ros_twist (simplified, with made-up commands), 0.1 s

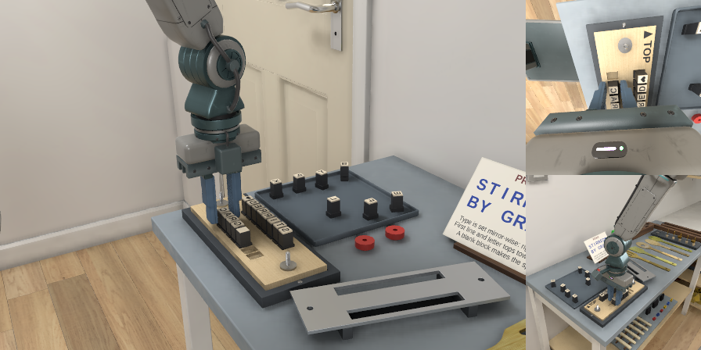R 483 52 45, -1 0 -100, 99 11 -1, 24. Base. Camera 283 -721 440, 30 87 -39, 94 -34 -5

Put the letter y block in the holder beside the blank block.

twist: {linear: {x: 0.007, y: 0.001, z: 0.036}, angular: {x: -0.01, y: 0.00, z: -0.05}}
gripper: {position: 0.024}
cmd_vel: {linear: {x: 0.000, y: 0.000}, angular: {z: 0.00}}
